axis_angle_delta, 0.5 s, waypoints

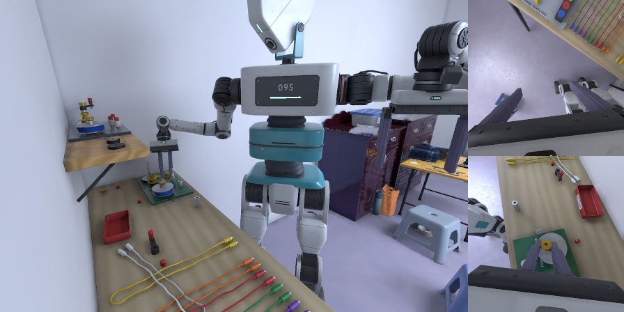R 85 -538 103, 45 23 -86, 46 -89 0, 28. L 349 311 318, 0 0 -100, 0 -100 0, 128. Base. Camera 935 51 515, -91 -27 -32, -28 96 -3

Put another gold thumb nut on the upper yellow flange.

right position: -3.8 -7.0 0.9; rotation: 0.09 -0.41 -0.91 33.0; gripper: 1.8
base: 0.0 0.0 0.0
